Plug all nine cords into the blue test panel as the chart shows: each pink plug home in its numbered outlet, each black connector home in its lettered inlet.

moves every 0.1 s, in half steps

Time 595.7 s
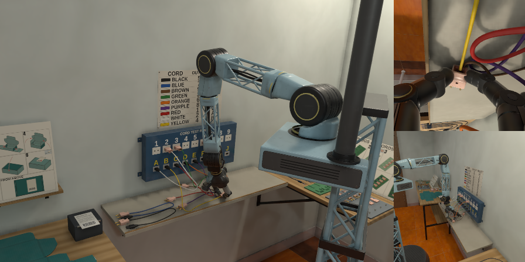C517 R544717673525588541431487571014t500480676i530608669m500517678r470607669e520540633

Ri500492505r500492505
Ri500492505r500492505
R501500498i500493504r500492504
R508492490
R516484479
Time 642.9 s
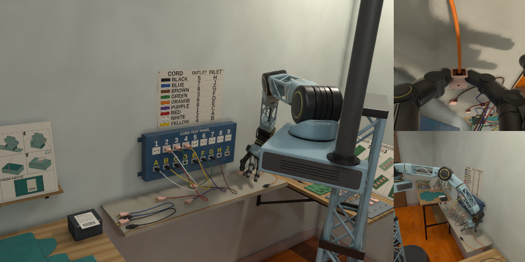C517 R581708730456586475538492408015t500479676i530594676m500517678r470594676e597564668

hold
hold
hold
hold
hold
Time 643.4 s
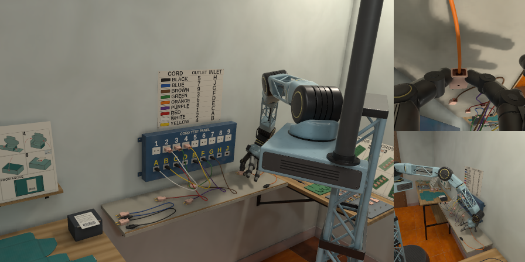C517 R581708730456586475538492408015t500479676i530594676m500517678r470594676e597564668

R502472496
R503444495500498500500
R503418495t500511496m500483493
R502408492500496500500e497414494
R502400492e499408490
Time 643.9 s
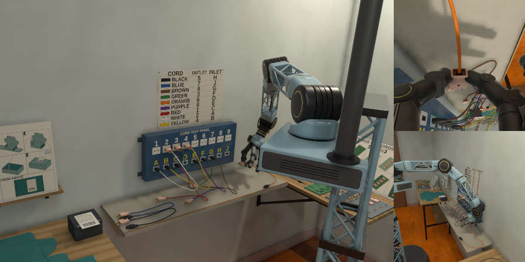C517 R581690729457586475540493408015t500479676i530594676m500517678r470594676e596549667

R504400493498496499500t500513495m500480492e498416487
R504402493498496499500t500515494m500477490e491422484
R502402492500496500500t500518493m500473488e492422482
R502402492497496501500t500520491m500470485e494426478
R504400493497496501500t500522490m500468483e496430477
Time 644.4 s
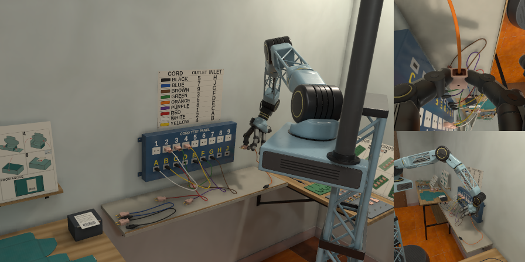C517 R582663727457587474542493409014t500480675i530594676m500517677r470594676e594526662

R504400493497494501500e496432475
R504402493e497434473
R502402492500496500500e497436473
R504402493500496500500e498438471
R502404492497496501500e499444472
